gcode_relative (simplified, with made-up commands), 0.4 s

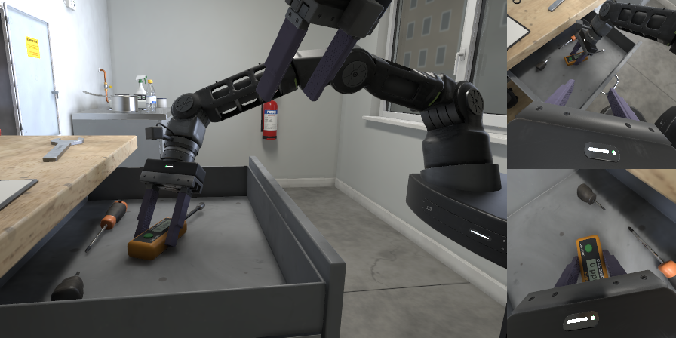R 742 -47 21, 25 53 -81, 90 -43 0, 52. L 540 93 286, 29 -51 -81, -87 -50 0, 77. Camera 662 538 282, -16 -96 -23, -99 16 2

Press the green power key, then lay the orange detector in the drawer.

T1 G91 G1 X0.5 Y0.0 Z-0.7 A0.0 B0.0 C0.0 S84.7
T2 G91 G1 X0.3 Y-0.2 Z0.3 A-0.2 B0.1 C0.0 S109.6
